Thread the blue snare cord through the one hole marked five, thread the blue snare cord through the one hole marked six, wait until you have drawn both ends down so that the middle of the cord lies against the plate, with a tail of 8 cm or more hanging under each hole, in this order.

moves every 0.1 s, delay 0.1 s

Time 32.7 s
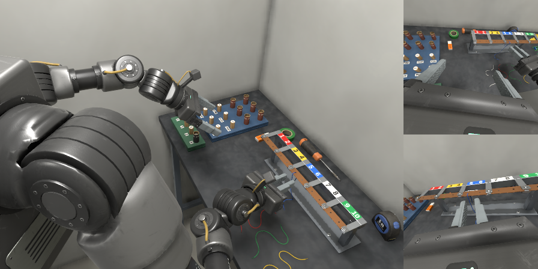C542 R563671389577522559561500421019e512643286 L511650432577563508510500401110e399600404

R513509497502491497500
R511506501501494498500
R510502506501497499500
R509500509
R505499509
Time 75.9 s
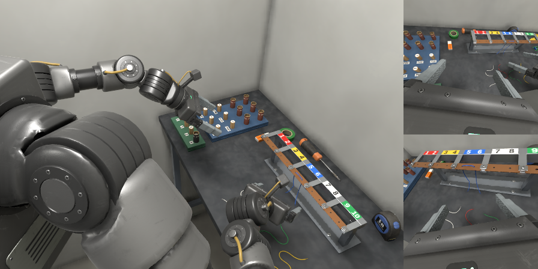C542 R553676379553560559574500433110e525629271 L511650431577563508510500401110e399600404

hold
hold
hold
hold
hold
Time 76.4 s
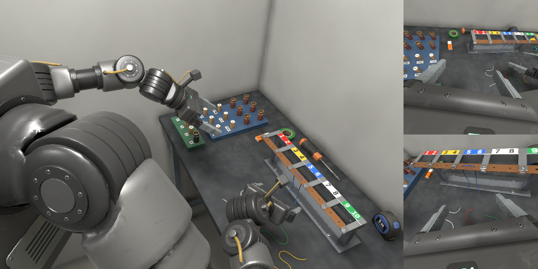C542 R553676379553560559574500433110e526629271 L511650431577563508510500401110e399600404

hold
hold
hold
hold
hold
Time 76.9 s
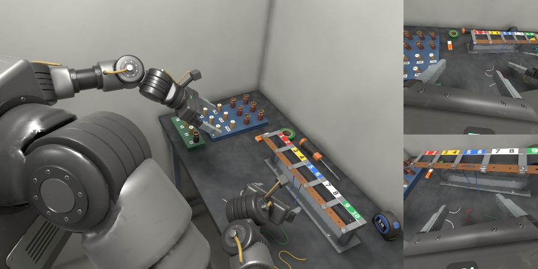C542 R553676379553560559574500433110e526629271 L511650431577563508510500401110e399600404

done
